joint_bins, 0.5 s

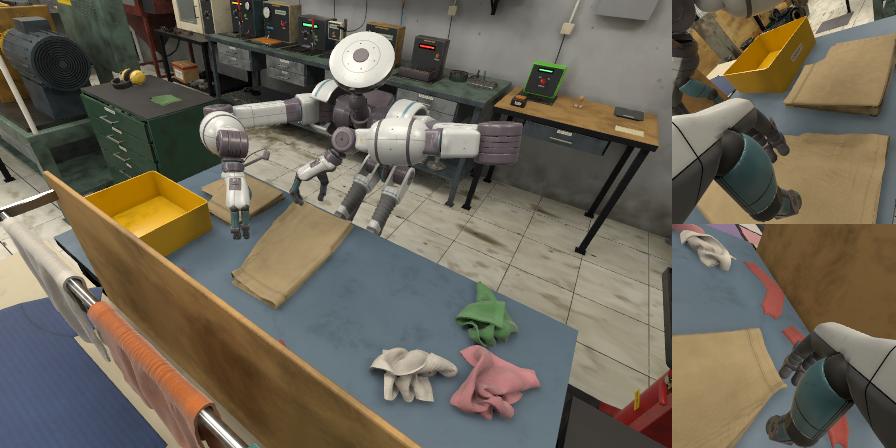R joints 125 31 -78 93 77 -66 20, 833 37 141, 0 1 -100, 73 69 1, 56, tips 21 20 153, 30 96 154, 5 96 154. L joints -19 125 64 138 79 -51 49, 562 77 132, -1 0 -100, -76 65 1, 52, tips 21 -22 153, 30 -94 154, 6 -94 155. Torso joints 268. Base. Camera 1371 751 825, -65 -45 -61, -60 80 5

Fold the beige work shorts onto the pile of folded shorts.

133 141 124 168 95 103 211 144 129 126 128 128 131 128 128 130 128 138 103 117 119 125 109 137 136 129 130 128 127 125 128 128 126 128 129 128 128 128
